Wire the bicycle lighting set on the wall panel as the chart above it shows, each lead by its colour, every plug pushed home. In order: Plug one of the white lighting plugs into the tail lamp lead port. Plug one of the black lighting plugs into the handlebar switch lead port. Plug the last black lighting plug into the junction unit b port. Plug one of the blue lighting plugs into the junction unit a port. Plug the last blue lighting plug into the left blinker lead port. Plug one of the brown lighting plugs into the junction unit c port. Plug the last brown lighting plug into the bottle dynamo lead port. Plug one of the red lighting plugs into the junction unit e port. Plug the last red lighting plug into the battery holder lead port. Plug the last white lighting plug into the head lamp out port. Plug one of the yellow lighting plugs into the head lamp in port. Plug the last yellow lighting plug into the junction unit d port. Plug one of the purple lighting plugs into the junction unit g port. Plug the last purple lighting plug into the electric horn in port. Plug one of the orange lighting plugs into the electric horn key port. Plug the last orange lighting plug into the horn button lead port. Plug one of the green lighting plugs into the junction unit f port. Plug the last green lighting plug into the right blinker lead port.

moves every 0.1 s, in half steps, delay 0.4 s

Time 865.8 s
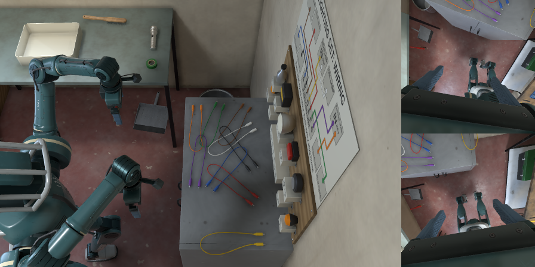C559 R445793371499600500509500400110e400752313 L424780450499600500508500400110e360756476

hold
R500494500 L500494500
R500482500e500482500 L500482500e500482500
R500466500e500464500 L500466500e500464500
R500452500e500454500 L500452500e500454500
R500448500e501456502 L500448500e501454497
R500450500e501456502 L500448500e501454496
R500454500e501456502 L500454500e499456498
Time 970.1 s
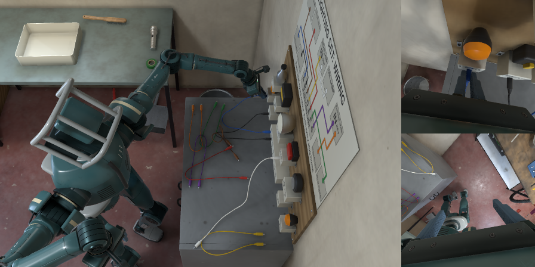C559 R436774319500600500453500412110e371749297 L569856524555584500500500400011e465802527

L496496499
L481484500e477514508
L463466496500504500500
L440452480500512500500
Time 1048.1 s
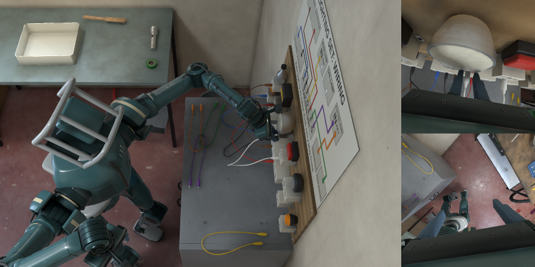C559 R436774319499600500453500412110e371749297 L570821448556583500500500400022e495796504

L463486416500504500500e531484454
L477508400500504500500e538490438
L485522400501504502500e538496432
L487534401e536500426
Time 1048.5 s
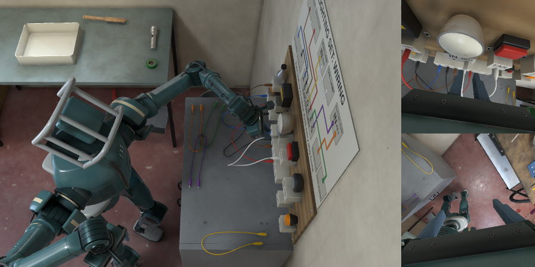C559 R436774319500600500453500412110e371749297 L561812445557582500500500400022e494795504

L487544405500504500503e530506433
L488552409
L489556413498504501500
L489564417
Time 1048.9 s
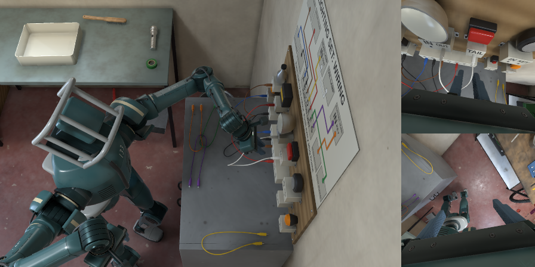C559 R436774319499600500453500412110e371749297 L555813423557582499497501400022e503792489

L488568422498504501500
L489572425
L490574427e508526442
L491578429500504500500e505528439
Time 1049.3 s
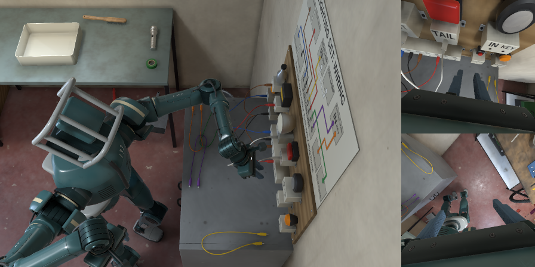C559 R436774319500600500453499412110e371749297 L554824404557582498495500400025e508796475

L491580431e501530442
L493582435
L496582440498502501500
L508582449
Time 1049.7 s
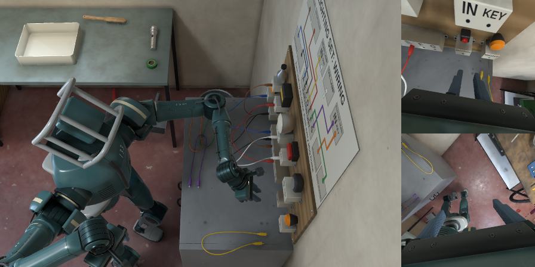C559 R436774319499600500453499412110e371749297 L552840388557582497494500400025e510802462

L522578459
L533562472499502498500
L535544484
L527526493
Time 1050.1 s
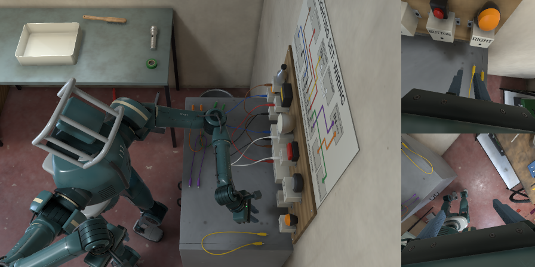C559 R436774319500600500453500412110e371749297 L552857375556582496492500400025e510810450

L516512499
L506504500
hold
hold
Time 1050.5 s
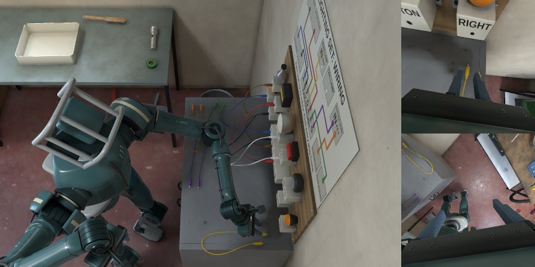C559 R436774319500600500453499412110e371749297 L558870370557582496492501400025e508815444

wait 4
L501498502
hold
hold
hold
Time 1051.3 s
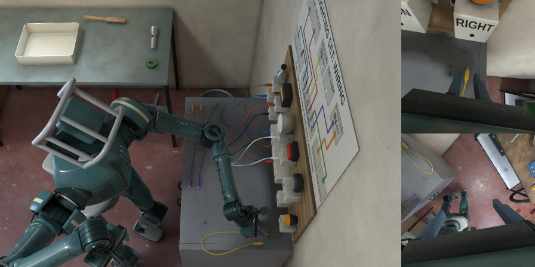C559 R436774319500600500453500412110e371749297 L559871370557582495492500400025e508815444

L504520499500496500500
L506538498500490500500e493514479
L504542499e494514481
L502534499e495512491
L498526501
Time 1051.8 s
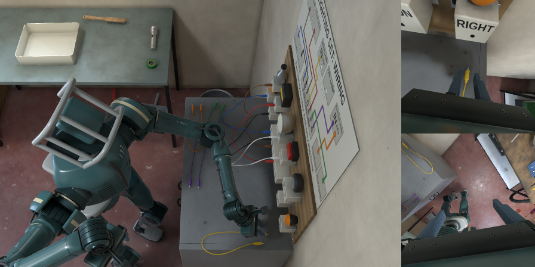C559 R436774319500600500453500412110e371749297 L560871370557582495492500400025e508816444

L498518501
L500508500
hold
L500502500501500502474
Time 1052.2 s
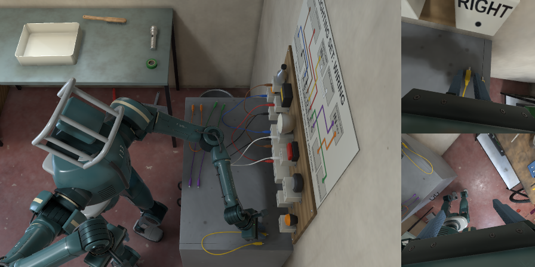C559 R436774319500600500453500412110e371749297 L560879370557582498496500400025e506819441

hold
hold
hold
hold
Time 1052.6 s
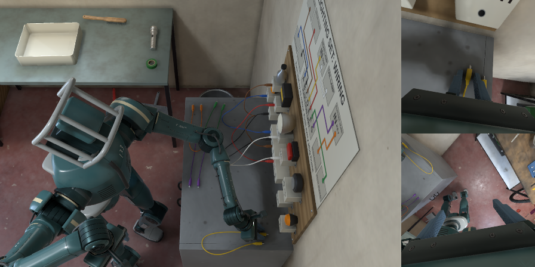C559 R436774319500600500453500412110e371749297 L560880370557582498496501400025e506819441

hold
hold
hold
L490482501
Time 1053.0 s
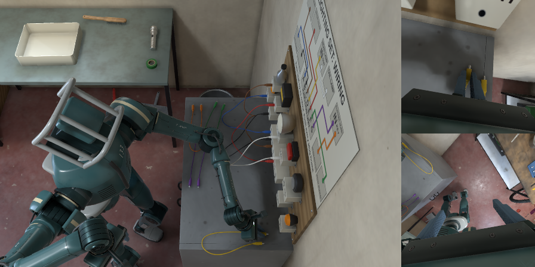C559 R436774319500600500453500412110e371749297 L560880370557582498496501400011e506819441

L477460506
L460434514
L445422523500498500500
L434418531e514460540
L431420538e512460540
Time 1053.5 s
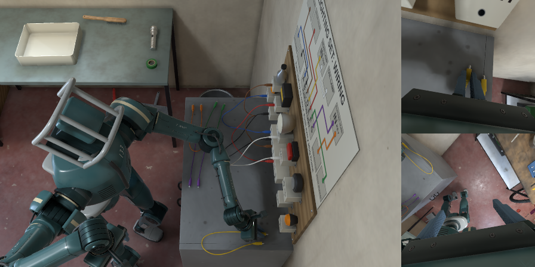C559 R436774319499600500453500412110e371749297 L559879370557582498496501400011e507819441

L432424549e509462545
L438426559500498500500
L445428569
L449430574503496501500
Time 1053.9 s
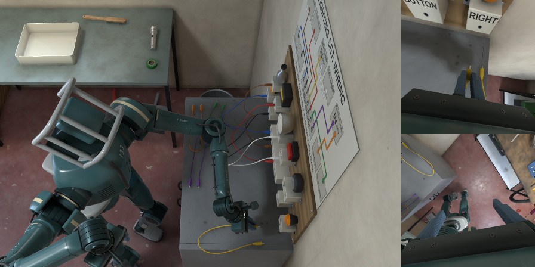C559 R436774319499600500453500412110e371749297 L547862375557582498496500400011e510810451

L452430577
L452430577
Re500498500 L453430579e490460563
L455432579e484440565
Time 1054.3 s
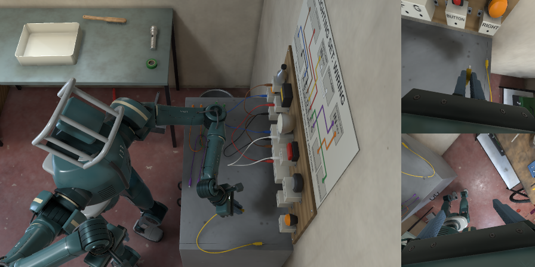C559 R436774319499600500453500412110e371749297 L535848385558582497497499400011e510806460

L458432582503496501500e478428571
L461436585e467430577
L475442593e455450591
L487448599
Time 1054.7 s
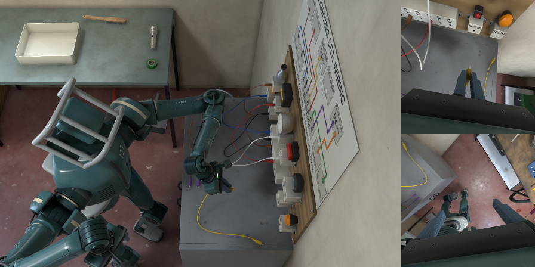C559 R436774319499600500453500412110e371749297 L523831402557582499498500400011e508796477

L499452604500498500500
L506456606
L508458605502498499500
L512460604
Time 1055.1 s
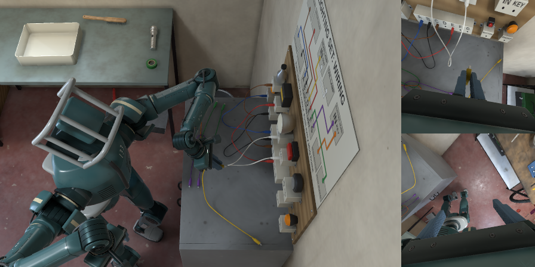C559 R436774319500600500453500412110e371749297 L516819418557582499499500400011e502786490

L532470593
L554486579
L581510544
L597530513
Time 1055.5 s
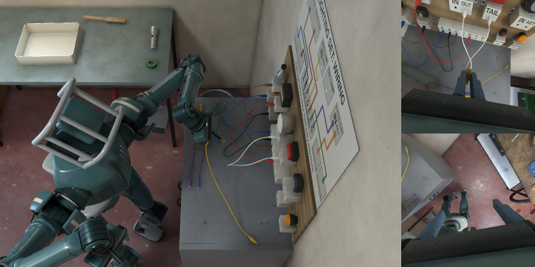C559 R436774319500600500453500412110e371749297 L516809443557582500499500400011e484791515

L606540494
L606542489
L604542490
L598540490
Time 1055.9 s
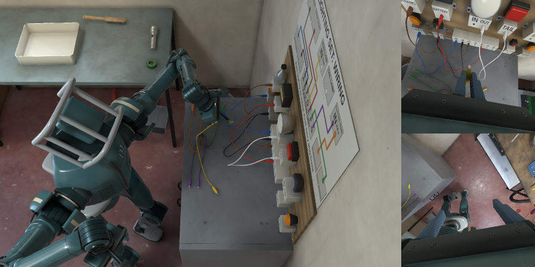C559 R436774319500600500453500412110e371749297 L525807456556583500500500400011e476795521

L582532491
L561524494
L539516495
L521510495499500498500
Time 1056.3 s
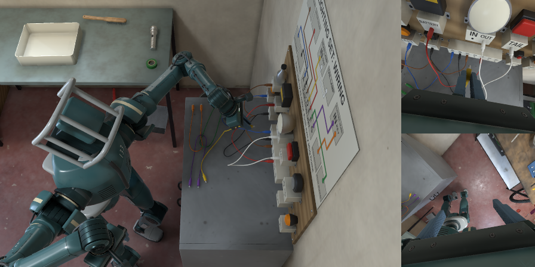C559 R436774319500600500453500412110e371749297 L550817456556583501500501400011e483796516

L509504497
hold
hold
hold
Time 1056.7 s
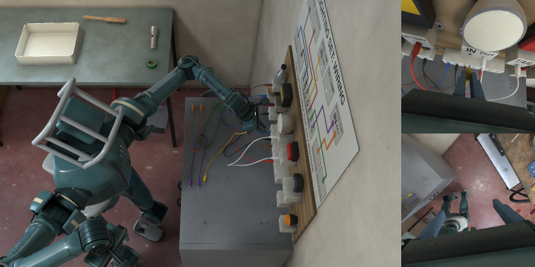C559 R436774319500600500453500412110e371749297 L561822456557582500500501400011e486796513

hold
hold
L499500498
hold
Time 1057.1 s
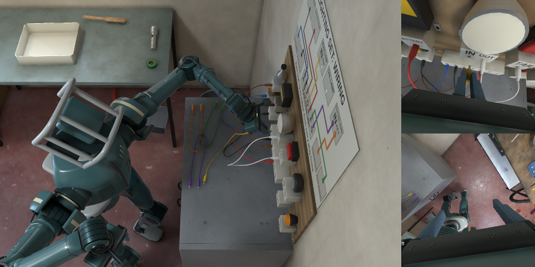C559 R436774319500600500453500412110e371749297 L562822456557582500500500400011e487796512

hold
hold
hold
L509498508
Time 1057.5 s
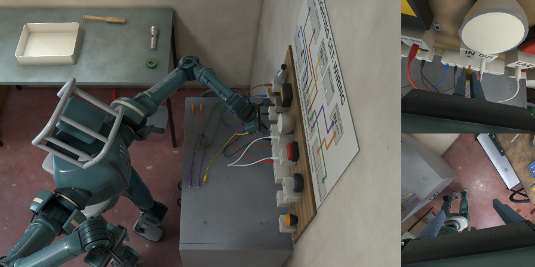C559 R436774319500600500453500412110e371749297 L562822455557582500500500400011e487796512

L518498515
L521498512
L520500504
L523500499e508492491
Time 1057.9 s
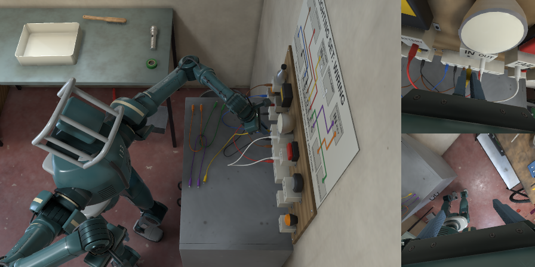C559 R436774319500600500453500412110e371749297 L562822455557582500500500400011e487796512

L525500498
L527498499
L532500500
L528500501
